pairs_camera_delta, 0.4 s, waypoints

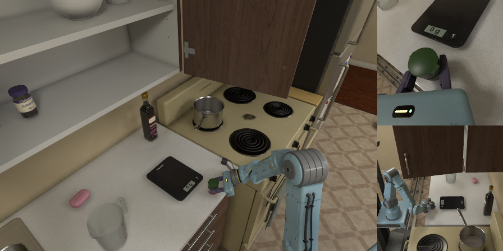R 104 249 1055, -92 28 26, 2 -64 77, 42. Camera 1809, -1 -77 -64

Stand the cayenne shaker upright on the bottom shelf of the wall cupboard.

position x=+0 y=-15 z=-13 rotation rx=+0.0 ry=+0.0 rz=-0.1 grip=-14
